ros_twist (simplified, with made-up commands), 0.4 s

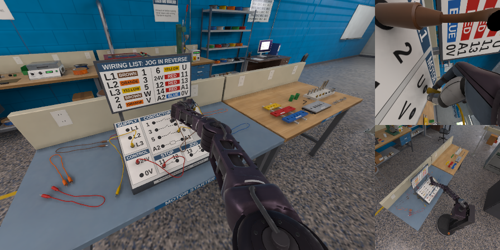R 623 -588 204, -10 -74 -66, 77 -47 42, 3, tips 15 27 105, 13 50 107, 5 37 53, -9 36 47, -18 35 43. Base. Head -43 35. Camera 116 -64 608, 60 -56 -58, -69 -73 0

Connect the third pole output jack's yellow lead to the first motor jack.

twist: {linear: {x: -0.023, y: 0.008, z: 0.037}, angular: {x: 0.28, y: -0.25, z: 0.19}}
gripper: {position: 0.018}
thumb: {thumb_x: -0.004, thumb_y: -0.025, thumb_z: -0.001}
index: {index_x: -0.003, index_y: 0.030, index_z: -0.003}
middle: {middle_x: 0.000, middle_y: -0.004, middle_z: 0.012}
ring: {ring_x: 0.002, ring_y: -0.006, ring_z: 0.010}
little: {little_x: 0.000, little_y: -0.003, little_z: 0.006}
cmd_vel: {linear: {x: 0.000, y: 0.000}, angular: {z: 0.000}}
head: {pan: 0.00, tilt: 0.00}
